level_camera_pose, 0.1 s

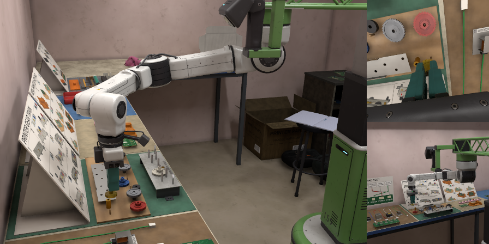R -184 532 964, 0 100 0, 30 0 -95, 10. Base. Camera 626, 1 34 94, 100 -2 0
R454633491500600500530500405010 B500500500

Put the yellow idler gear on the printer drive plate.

R458628499500600500530500405000
